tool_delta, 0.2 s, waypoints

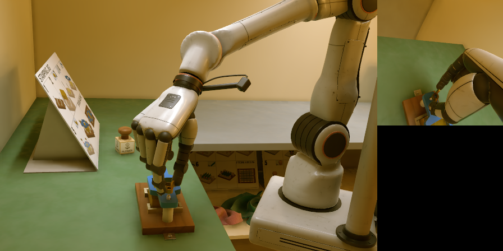R -16 359 745, 1 100 -3, -56 -2 -83, 18, tips 21 39 177, 22 93 178, 9 64 89, -15 61 80, -31 60 72. Base. Camera 467, 2 30 95, 100 -7 0

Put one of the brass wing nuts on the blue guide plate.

R500500503500500500485t501512497i501490497m500500500r500500500l501499500 B500500500
